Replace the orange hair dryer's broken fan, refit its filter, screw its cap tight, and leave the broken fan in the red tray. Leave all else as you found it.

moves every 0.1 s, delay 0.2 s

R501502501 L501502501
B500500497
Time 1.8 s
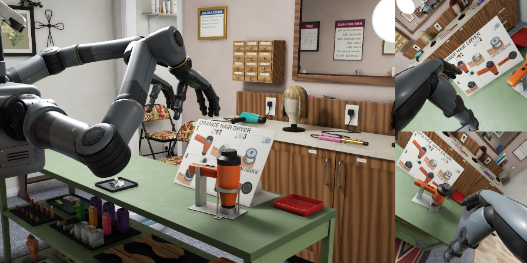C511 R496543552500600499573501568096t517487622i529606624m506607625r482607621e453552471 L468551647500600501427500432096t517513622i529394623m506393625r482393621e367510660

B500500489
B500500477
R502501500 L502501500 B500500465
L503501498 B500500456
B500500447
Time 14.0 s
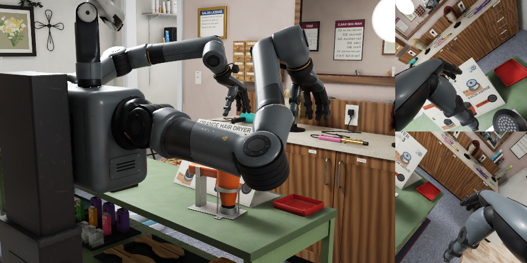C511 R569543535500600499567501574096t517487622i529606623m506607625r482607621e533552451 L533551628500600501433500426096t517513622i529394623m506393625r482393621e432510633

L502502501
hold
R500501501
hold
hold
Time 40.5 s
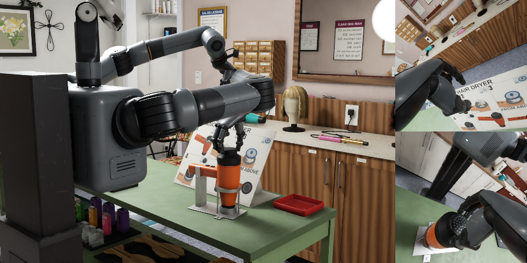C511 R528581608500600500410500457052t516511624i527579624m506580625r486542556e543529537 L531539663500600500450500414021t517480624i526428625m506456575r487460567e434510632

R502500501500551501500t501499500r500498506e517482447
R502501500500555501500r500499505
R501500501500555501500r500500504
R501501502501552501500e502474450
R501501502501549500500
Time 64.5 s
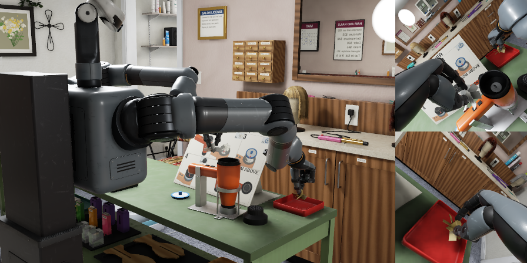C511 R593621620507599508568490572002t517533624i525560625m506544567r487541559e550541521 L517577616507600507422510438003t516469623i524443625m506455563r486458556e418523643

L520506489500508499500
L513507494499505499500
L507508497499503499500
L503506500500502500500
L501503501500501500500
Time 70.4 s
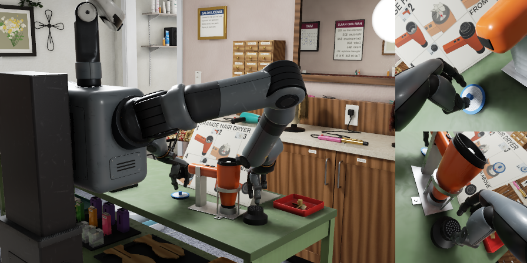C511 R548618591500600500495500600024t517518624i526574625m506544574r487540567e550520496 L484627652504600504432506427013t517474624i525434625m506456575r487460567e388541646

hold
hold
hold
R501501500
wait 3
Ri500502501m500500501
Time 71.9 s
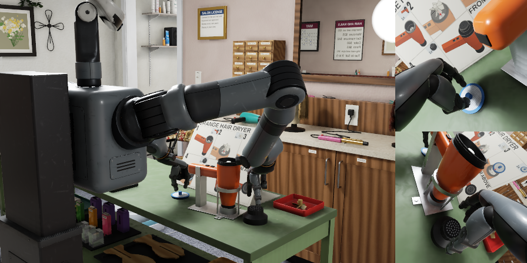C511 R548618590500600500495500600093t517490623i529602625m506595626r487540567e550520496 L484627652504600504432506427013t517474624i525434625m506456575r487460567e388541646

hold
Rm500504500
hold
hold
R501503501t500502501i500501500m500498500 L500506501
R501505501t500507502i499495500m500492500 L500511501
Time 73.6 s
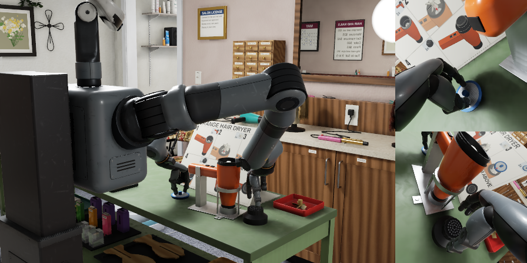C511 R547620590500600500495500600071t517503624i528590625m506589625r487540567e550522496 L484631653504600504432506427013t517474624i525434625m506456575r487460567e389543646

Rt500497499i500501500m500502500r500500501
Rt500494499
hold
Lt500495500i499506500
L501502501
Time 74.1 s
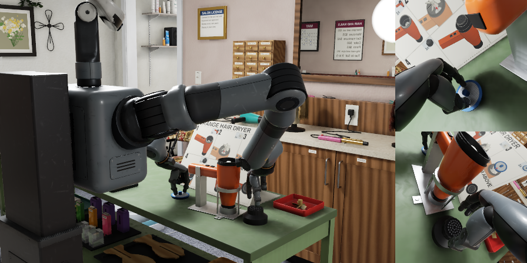C511 R547620590500600500495500600069t517504624i527590625m506590625r487540566e550522496 L484631653504600504432506427013t517474624i525434625m506456575r487460567e389543646

L501503501t500495500i499507500
Lt500495500i499507499
Lt500496500i499507500
Lt500495500i500502500
Lt501497499i500505498
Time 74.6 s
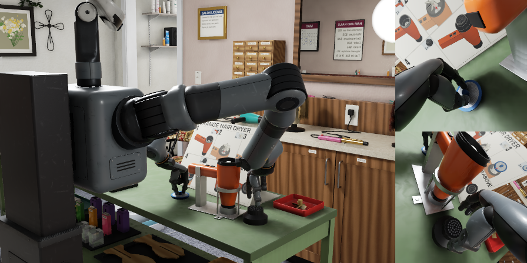C511 R547620590500600500495500600071t517503623i528590625m506591625r487540566e550522496 L484631653504600504432506427003t517468624i524442626m506456575r487460567e389544646

Lt501493497i499508496m500500497r500500498
L501500501t501490496i499512495r500500497
L501497501m500500497
L501492501t502489497m500500497r500500497
L501487501m500500497r500500497
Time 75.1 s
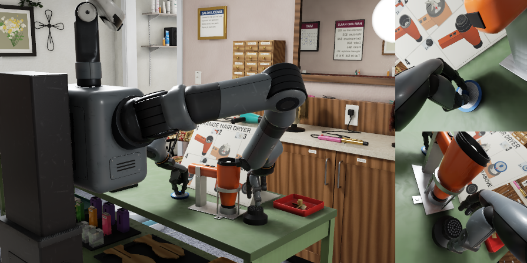C511 R547620590500600500495500600071t517503623i528590625m506591625r487540566e550522496 L484631653504600504432506427001t516467623i524444625m506456572r487460564e389543646

L501481501m500500497
L502474500500502501500t504490497m500500497r500500497
L503466499499503501500
L504458498499503500500m500500497r500499497
L506453496500504500500
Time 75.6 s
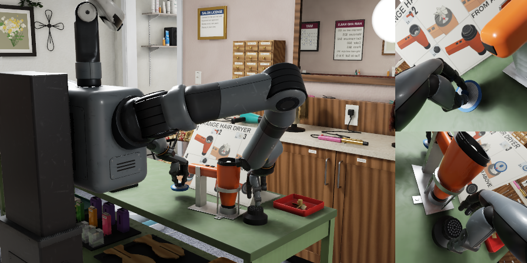C511 R547620590500600500495500600071t517503623i528590625m506591625r487540566e550522496 L484620652504600504431505428001t515467623i524443625m506456568r487460560e385537646

L509451493500505500500m500500497r500499498e490473494
L513452490499504500500
L516454487499504500500
L520457483500504500500m500499499r500499499
L524461479500504501500
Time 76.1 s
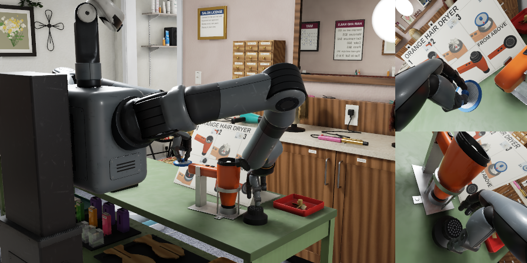C511 R547620590500600500495500600071t517503623i528590625m506591625r487540566e550522496 L489591647504600504425506434001t516467623i524443625m506456564r487458557e384526644

L528467475499504501500
R502502501 L532472471499505500500
L534479469500505500500
L536487467500504500500e536488498
L537495465500504500500
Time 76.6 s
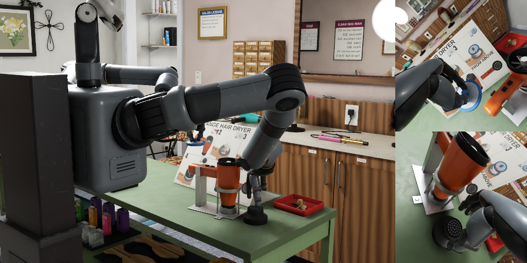C511 R547620590500600500495500600071t517503623i528590625m506591625r487540566e550522496 L504573632504600503420505441001t516467623i524443625m506455563r486457556e398521645

L537502465500504500500
L534508469500504499500
L529513474500503499500
L522516480500503500500
L516517486
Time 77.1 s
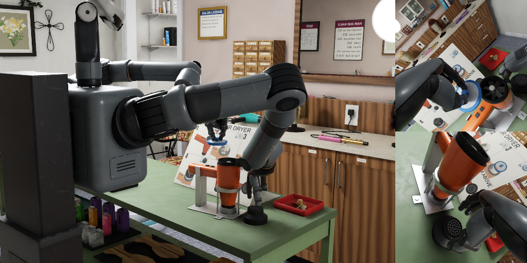C511 R548620590500600500495500600071t517503623i528590625m506591625r487540566e550522496 L521573616504600503416505446001t516467623i524443625m506455563r486457556e421521642

L510516491499502499500
L505513496
L502509499
hold
hold
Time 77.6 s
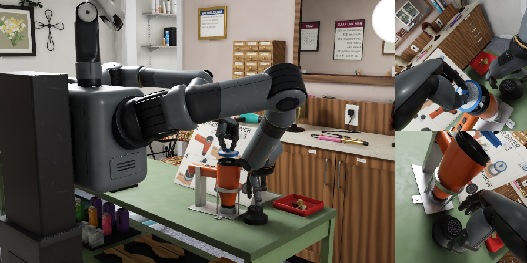C511 R548620590500600500495500600071t517503623i528590625m506591625r487540566e550522496 L527581609504600502414505449001t516467623i524443625m506455563r486457556e427524640

hold
L502503502498500504500
L503505502496500508500
L504508503495500510500
L504509503495500508500t504490497
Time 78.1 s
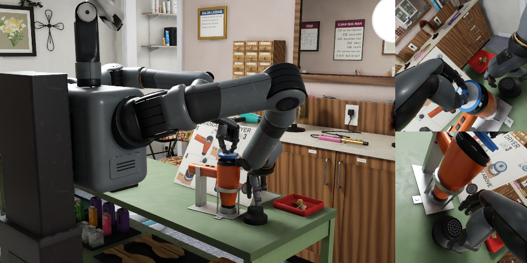C511 R547620590500600500495500600071t517503623i528590625m506591625r487540566e550522496 L527582609499600500414499449001t516467623i524443625m506455563r486457556e428525640

L505506503497500505500
L505503503
L504502503500500499500
L502504502501500497500
L499505501503500495500
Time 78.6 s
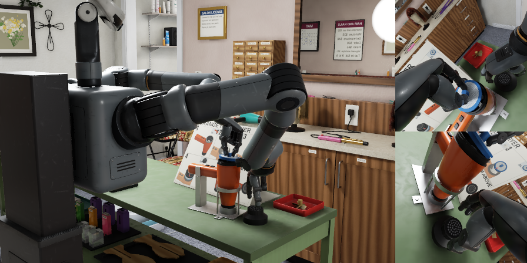C511 R548620590500600500495500600071t517503623i528590625m506591625r487540566e550522496 L528584610492600495414490449001t517467623i524443625m506455563r486457556e432527638

L498505500504500493500
L498505499505500493500
L498506498505500493500
L499504499
hold
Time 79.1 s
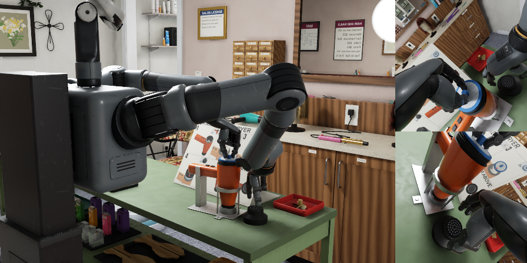C511 R547620590500600500495500600071t517503623i528590625m506591625r487540566e550521496 L527586610503600503414504449001t517467623i524444625m506455563r486457556e428526640

L501503502500500500500
hold
R501503501t500504500i500499500m500497500 L501503501t502492498i499508497
R501508501t500506500i500497500m500495500 Lt501497499i500503499
R502515501t500506500m500495500 L501502501t500501500i500499500
R502518501500500501500t500506500i500497500m500495500 Lt500502500i500499500
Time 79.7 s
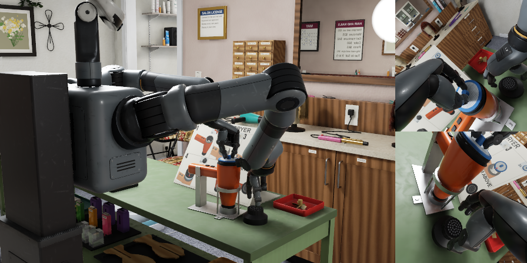C511 R547620590500600500495500600068t517504623i527590625m506589625r487540566e551523496 L527586610504600503414506449002t517467623i524443625m506455563r486457556e428526640

R502517501t500505500i500497500m500495500 L502501501t500502500i500498500
R502513501t500504500i500496500m500495500 L501498501t500503500i500498500
R501509501t500504500m500495500 L501494501t501506500i501493500m500501502r500501502
R501505501t500504500i500496500m500495500 L501489501t500511500i501488500m500501505r500501505
Rt500504500i500496500m500495500 L501485501t500511501i501487500m500500506r500501505
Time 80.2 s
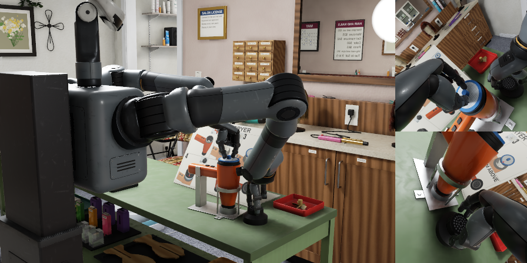C511 R548627590499600500495500600054t517512623i527584625m506581625r487540566e552528497 L527585610504600503414505449006t516470623i525440625m506455563r486457556e427525640

Rt500499500i500496500m500501500 L502477503499497500500m500500506r500501506
Ri500495500m500501500 L502470507499494501500t500503500m500500506r500501505
Ri500495500 L502463516499491501500m500501505r500501504
Ri499494500 L503458525499490501500
Rt500508499i500497499m500496499 L504460534499489501500r500500501
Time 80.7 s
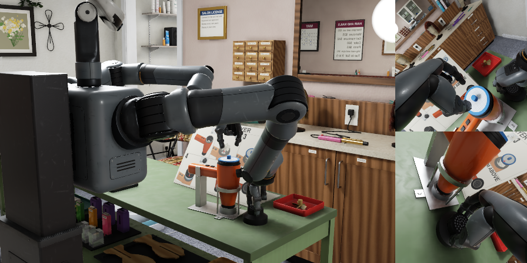C511 R548628590500600500495500600051t517512623i526579625m506580625r487540566e552529497 L527572612503600503417505444024t517481624i526426625m506456572r487460565e427519639

Rt501522497i499492498m500490498r500500498 L504465541499489501500m500500501r500500501
Rt503534493i499486497m500485496r500500497 L505469546499489501500
Rt503534492i499483497m500484496 L505473548499489501500
R501499501t504534491i499481496m500482495r500500497 L505477549499489501500
R501495501r500500497 L505480548500489501500
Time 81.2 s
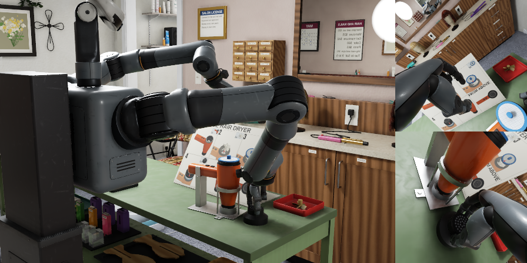C511 R548628590500600500495500600045t516516623i526577625m506579624r487540564e552529497 L529551632501600501431502428023t517481623i526426625m506456575r487460567e426514637

R501487501 L504483545500490500500
R501482501500499500500r500500497 L504488540500492500500
R502482504499496500500 L503493528500494500500
R503485506499492500500e491466510 L502497518500496500500
R505486507500491499500r500501498e489465512 L502498513501498500500
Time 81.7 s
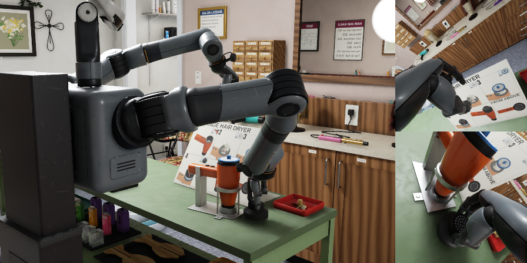C511 R548621590500600500494500600045t516516624i526577625m506578624r487540560e550520498 L531541655500600500445500417023t517481623i526426625m506456575r487460567e431512634

R506486507500492499500 L502498513501498500500
R506482510499489500500e499496492 L502498511500498500500
R507478513498484501500r500501499e504510487 L503500508500498500500
R509474516499481501500 L504500507
R510469521500478500500 L503501506500499500500
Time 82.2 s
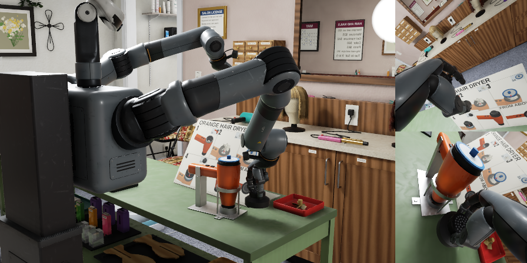C511 R550612594500600500475500597045t516516624i526577625m506578624r487541558e549516502 L531539662500600500449500414023t517481623i526426625m506456575r487460567e434512633

R510463526499474500500
R508458528499471500500
R507457528500470500500
R504456526500471500500e493496537
R500456524499471500500e487491539
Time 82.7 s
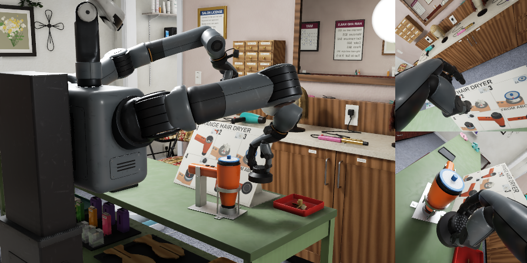C511 R554592606500600500433500574045t516516624i526577625m506578624r487542557e550523514 L532539663500600500450500413023t517481623i526426625m506456575r487460567e434512633

R494455520499471500500e485491538
R488455516499471500500e482488535
R480459509500471499500e483482525
R471464501500471499500
R465478492499472499500
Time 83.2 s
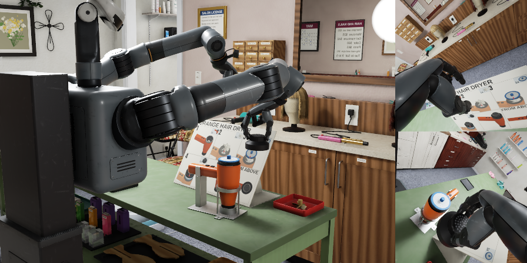C511 R549564616499600501403499523045t516516624i526577625m506578624r487542557e541519537 L532539663500600500450500413023t517481623i526426625m506456575r487460567e434512633

R461496485499472499500
R467514484499474499500
R477526488499477500500e505500491
R486530493499481500500e503502496
R493529497499484500500e502505499
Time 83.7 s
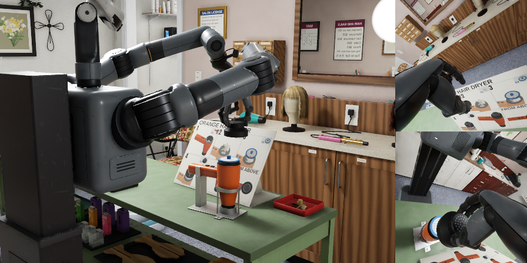C511 R531563609500600501404500472045t516516624i526577625m506578624r487542557e541518537 L531539663500600500450500413023t517481623i526426625m506456575r487460567e434512633

R498523500500488500500e502505499
R500517501500492500500e501500498
R500510501500495500500e502499497
R501504501e503497494
Re503494493
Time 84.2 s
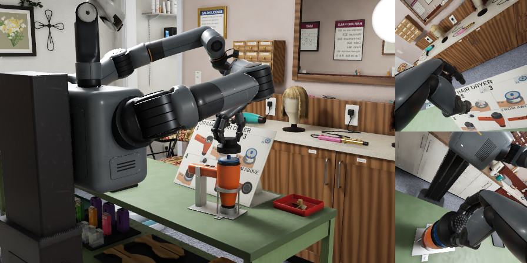C511 R528574608500600500411500454045t516516624i526577625m506578624r487542557e540522539 L532539663500600500450500413023t517481623i526426625m506456575r487460567e434512633

hold
hold
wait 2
R501501503 L502501502
L503501502
hold
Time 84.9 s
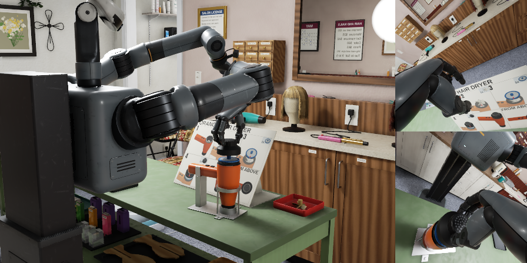C511 R528574608500600500412500453045t516516624i526577625m506578624r487542557e540522539 L531539663500600500450500413023t517481623i526426625m506456575r487460567e434512633

hold
R502502502t505534490r500501499
R502505501
R503509501501500501500
R503512501
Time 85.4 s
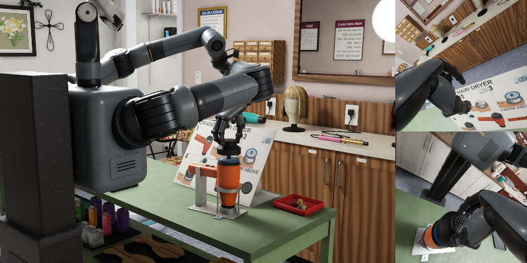C511 R528574608500600500412500453045t517516623i526577625m506578624r486543556e540523539 L532539663500600500450500413023t517481623i526426625m506456575r487460567e434512632

R502512501
R501511502
R501510502
R501508502
R501506502
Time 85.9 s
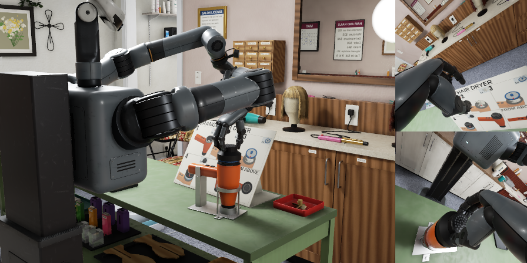C511 R529580608499600501412500453045t517516623i526577625m506578624r486543556e541525539 L532539663500600500450500413023t517481623i526426625m506456575r487460567e434512632

R501504502
hold
hold
R502502502500513500500e507490484
R502502502500529500500
R502502501500542501500
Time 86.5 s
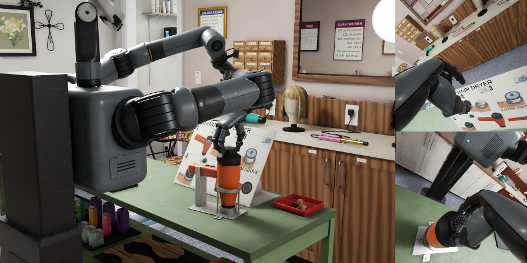C511 R528581608499600501408500460045t517516623i526577625m506578624r486543556e542525537 L532539663500600500450500413023t517481623i526426625m506456575r487460567e434512632

R502502501500550501500e516481449
R502502502500554500500
R502502502500555500500
R502502502501553501500e501472450
R503502502501550500500
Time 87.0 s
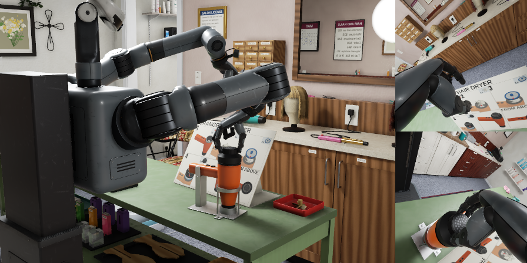C511 R528581608501600500408501539045t517516623i526577625m506578624r486543556e548518516 L532539663500600500450500413023t517481623i526426625m506456575r487460567e435512632

R503502502501543500500
R502502502501535500500e487468479
R502502502501531500500t502534490
R503502502501530500500e481465492
R502502502500528500500e487476493
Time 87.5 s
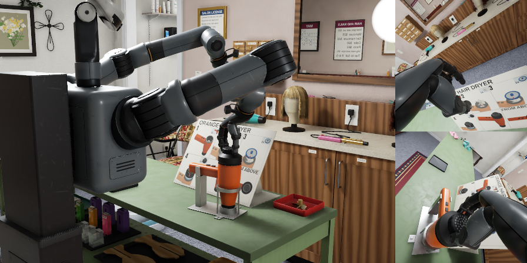C511 R528581608501600500464500593045t518516623i526577625m506578624r486543556e544503505 L532539663500600500450500413023t517481623i526426625m506456575r487460567e435512632

R502502502500528500500
R503502502500529500500
R503502502501531500500
R502502502501539500500
R502502502501548501500e493493518
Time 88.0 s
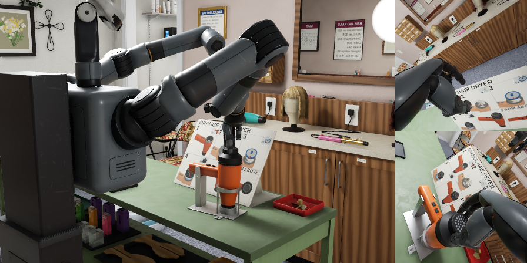C511 R528581608501600499518500598045t516516623i526577625m506578624r486543556e541498506 L532539663500600500450500413023t517481623i526426625m506456575r487460567e434512632

R502502503501553501500 L502502502
R502502503500555500500e481486538
R501502503500555500500
R501503502500555500500e475491542
R501503501500555500500
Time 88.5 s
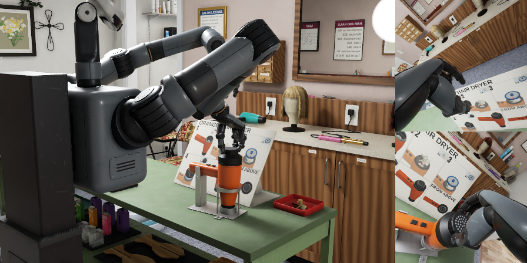C511 R528581609500600499590500544045t515516623i526576625m506578624r486543556e534495525 L532539663500600500450500413023t517481623i526426625m506456575r487460567e434512632

R501503501499554500500t506534491
R500503501499551501500e481505530
R500503501499545501500
R500503501499527501500
R500503501500510501500
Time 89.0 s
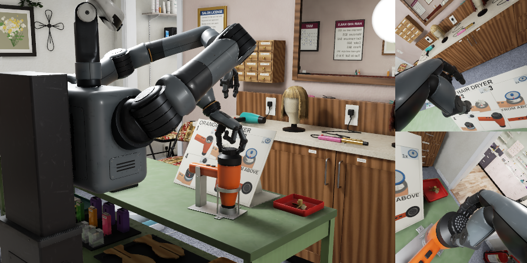C511 R529581609500600499586500449045t516516623i526576625m506578624r486543556e525499545 L532539663500600500450500413023t517481623i526426625m506456575r487460567e434512632

hold
hold
hold
R501502502t503527494i499487498m500487497
Rt501509499i500495499m500495499
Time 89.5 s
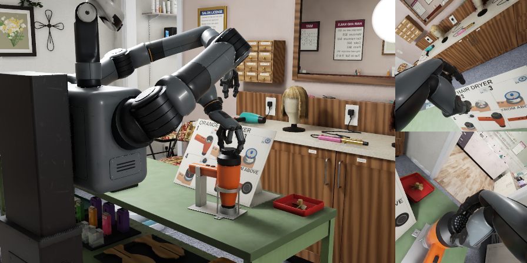C511 R529581608499600499576500436045t517516623i526576625m506578624r486543556e524500546 L532539663500600500450500413023t517481623i526426625m506456575r487460567e434512632

R501502502t500499500i500501500m500501500
Rt500499500
Rt500499500i500502500m500502500
R501501501500497500500t500499500i500503500m500503500
R500500501500484500500t501495500i501506500m500506500r500499502
